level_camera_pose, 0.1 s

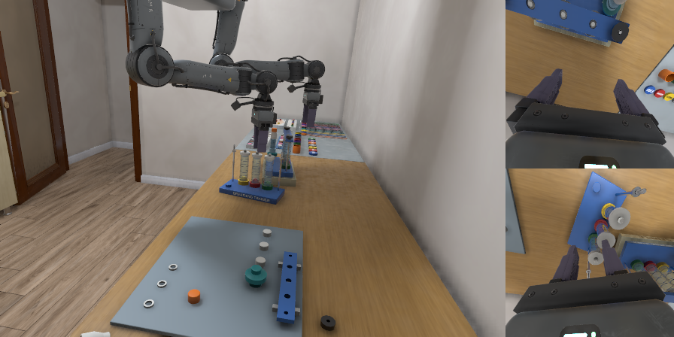R 40 253 1010, 0 100 -1, -24 0 97, 43. L 243 206 1286, 0 100 0, -2 0 100, 94. Base. Camera 428, 2 31 95, 100 -6 0
R510563502500600499476500597043 L561551572500600500498500600094 B500500500

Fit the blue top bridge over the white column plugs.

R511566490500600499465500594043
